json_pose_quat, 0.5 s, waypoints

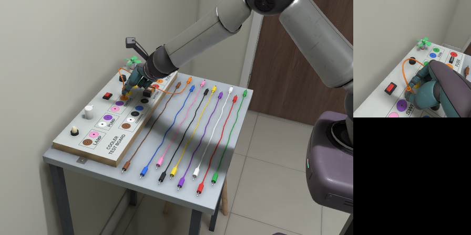R 714 -101 880, 53 24 -81, 26 -96 -11, 1, tips 15 35 124, 16 57 126, 7 45 64, -11 42 57, -22 41 52. Base. Camera 288 787 1534, 22 -76 -61, -94 -32 7
{"arm": {"position": [0.714, -0.101, 0.880], "rotation": [0.092, -0.946, -0.109, -0.291], "gripper": 0.001, "thumb": [0.015, 0.035, 0.124], "index": [0.016, 0.057, 0.126], "middle": [0.007, 0.045, 0.064], "ring": [-0.011, 0.042, 0.057], "little": [-0.022, 0.041, 0.052]}, "base": [0.000, 0.000, 0.000]}

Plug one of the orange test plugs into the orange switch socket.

{"arm": {"position": [0.714, -0.101, 0.874], "thumb": [0.016, 0.048, 0.119], "index": [0.018, 0.044, 0.120], "ring": [-0.010, 0.043, 0.057], "little": [-0.021, 0.041, 0.052]}}
